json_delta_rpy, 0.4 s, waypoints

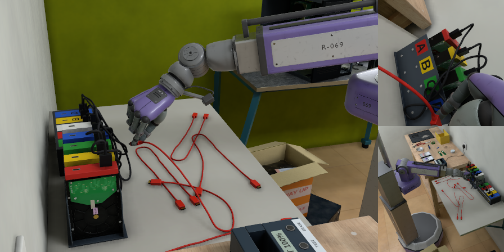R 569 -348 125, 26 -29 -92, 93 33 16, 0, tips 15 39 122, 15 64 123, 7 33 71, -8 29 65, -17 31 57. Base. Camera 1007 474 604, -52 -74 -43, -82 57 2

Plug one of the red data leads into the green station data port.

{"arm": {"position": {"x": -1.1, "y": -32.7, "z": 42.5}, "rotation": {"roll": 23.5, "pitch": 3.6, "yaw": -10.2}, "thumb": {"thumb_x": 1.1, "thumb_y": 7.3, "thumb_z": -2.4}, "index": {"index_x": 1.1, "index_y": -7.5, "index_z": -1.5}, "middle": {"middle_x": 0.0, "middle_y": -0.1, "middle_z": -0.7}, "ring": {"ring_x": -0.3, "ring_y": 0.2, "ring_z": -1.5}, "little": {"little_x": 0.7, "little_y": 0.0, "little_z": 0.5}}, "base": {"forward": 0.1, "left": -0.1, "turn_left": 0.0}}
